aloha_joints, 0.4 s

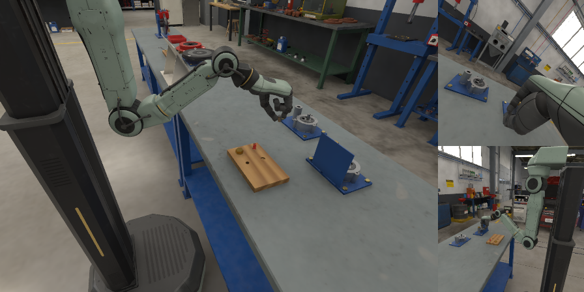R joints 18 -5 132 -1 -71 2, 547 -133 148, 30 -9 -95, 90 -32 31, 1, tips 20 42 149, 21 71 150, 8 53 80, -14 50 71. Torso joints 731. Base. Camera 112 -688 518, 30 75 -60, 93 -36 1
[0.314, -0.093, 2.298, -0.010, -1.245, 0.028, 0.01, 0.020, 0.042, 0.149, 0.021, 0.071, 0.150, 0.008, 0.053, 0.080, -0.014, 0.050, 0.071, 0.731, 0.000, 0.000, 0.000]

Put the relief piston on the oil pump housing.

[0.142, 0.039, 2.139, -0.092, -1.173, 0.144, 0.00, 0.021, 0.051, 0.146, 0.022, 0.063, 0.148, 0.008, 0.053, 0.080, -0.014, 0.050, 0.071, 0.731, 0.000, 0.000, 0.000]
